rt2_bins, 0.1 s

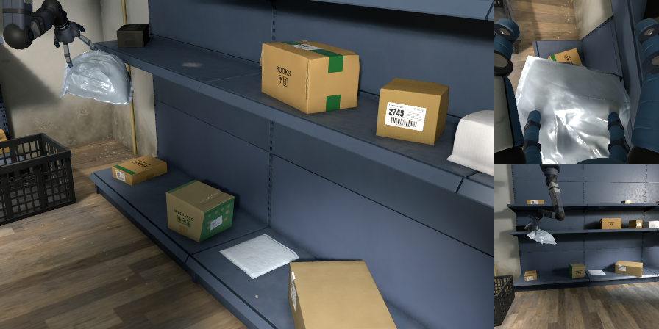R 223 260 832, 47 55 -69, 72 -69 -6, 150, tips 0 -86 147, 86 0 146, -5 84 148, -87 -3 146. Base. Camera -466 -1973 1217, 53 76 -38, 82 -57 1

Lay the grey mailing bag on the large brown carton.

0 135 122 131 124 119 129 1 128 128 128 128 128 128 128 128 128 128 129 128 128 128 128
